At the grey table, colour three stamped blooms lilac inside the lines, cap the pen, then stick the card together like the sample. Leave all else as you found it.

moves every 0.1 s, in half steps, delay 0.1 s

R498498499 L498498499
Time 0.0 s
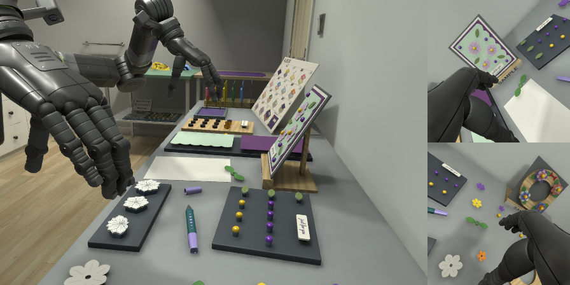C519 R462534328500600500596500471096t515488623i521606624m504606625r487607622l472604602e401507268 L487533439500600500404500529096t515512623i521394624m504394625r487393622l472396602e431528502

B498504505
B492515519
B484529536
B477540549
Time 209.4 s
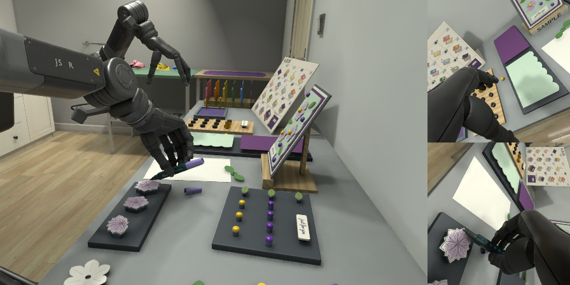C519 R479564399539591489529499596012t515532625i521559625m504559625r488559622l472556609e419499314 L464533496500600500400500507096t515512623i521394624m504394625r487393622l472396602e395528546

R488496494
R488498498
R488498496
R491498491
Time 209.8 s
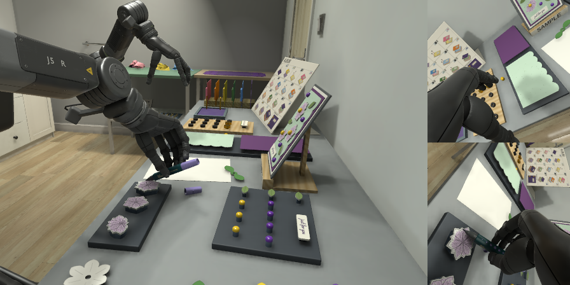C519 R477564398539591489529499596012t516532625i521559625m504559625r488559622l472556609e418498313 L464533496500600500400500507096t515512623i521394624m504394625r487393622l472396602e395528546

R494498490
hold
Rt500505499
hold
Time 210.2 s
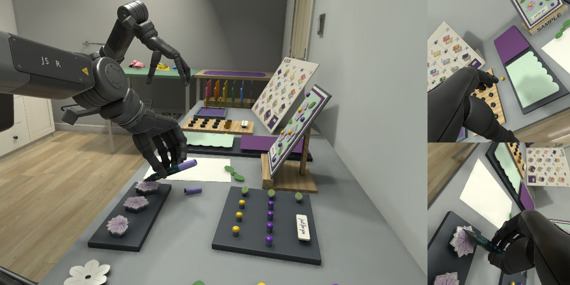C519 R476564397539591489529499596012t516532625i521559625m504559625r488559622l472556609e417498312 L464533496500600500400500507096t515512623i521394624m504394625r487393622l472396602e395528546

hold
R497498496
R497498494
R491498495
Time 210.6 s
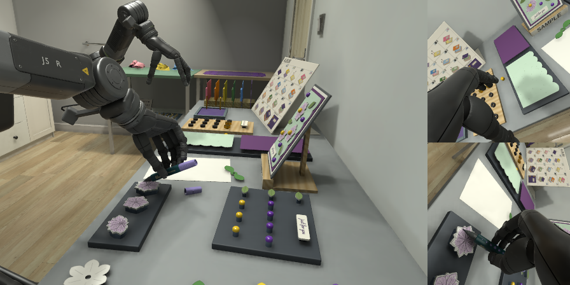C519 R476564397539591489529499596012t516533625i521560625m504559625r488559622l472556609e417498312 L464533496500600500400500507096t515512623i521394624m504394625r487393622l472396602e395528546

R488498498
R492498494
R500498487
R501498485
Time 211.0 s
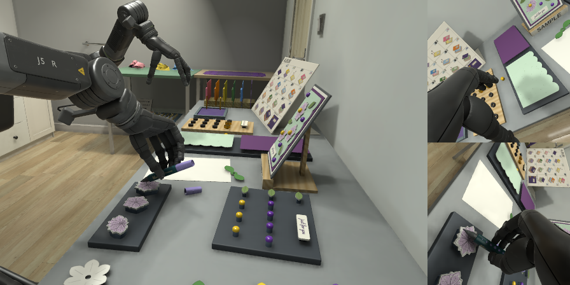C519 R475564396539591489529499596012t516533625i521560625m504559625r488559622l472556609e416498310 L464533496500600500400500507096t515512623i521394624m504394625r487393622l472396602e395528546

R497498485
R496498487
R498498486
R497498487
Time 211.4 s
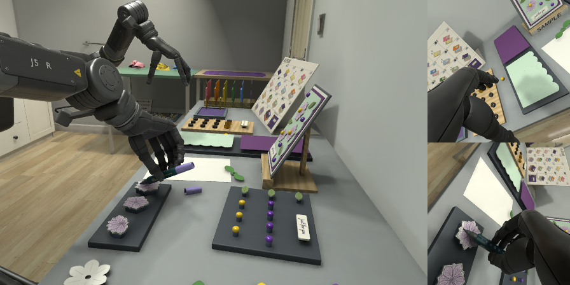C519 R475564393539591489529499596012t516533625i521560625m504559625r488559622l472556609e415499309 L464533496500600500400500507096t515512623i521394624m504394625r487393622l472396602e395528546

R494498486
R495498488
R498498490
R506498492
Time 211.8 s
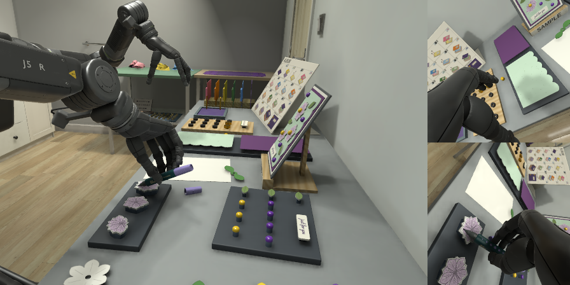C519 R475564391539591489529499596012t516533625i521560625m504559625r488559622l472556609e413499307 L464533496500600500400500507096t515512623i521394624m504394625r487393622l472396602e395528546

R510498494
R510498494
R506498492
R505498491
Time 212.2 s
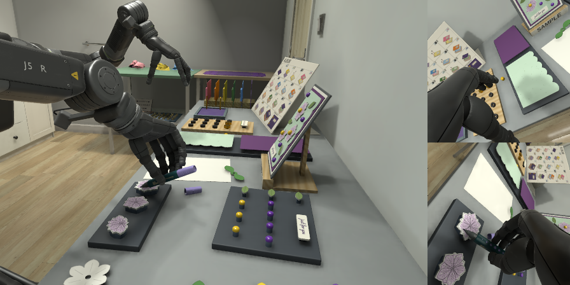C519 R477564390539591489529499596012t516533625i521560625m504559625r488559622l472556609e413499307 L464533496500600500400500507096t515512623i521394624m504394625r487393622l472396602e395528546

R504496493
R497496496
R490498497
R489498503
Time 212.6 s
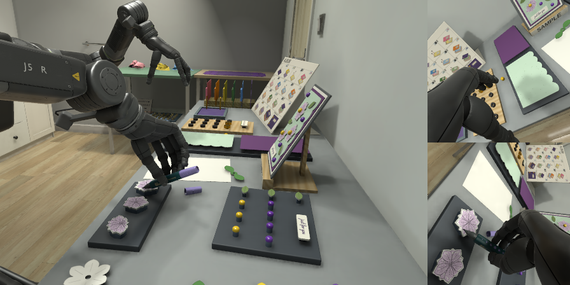C519 R477564389539591489529499596012t516533625i521560625m504559625r488559622l472556609e413499306 L464533496500600500400500507096t515512623i521394624m504394625r487393622l472396602e395528546

R492498507
R489498508e503494506
R487498503e499492502
R487498503
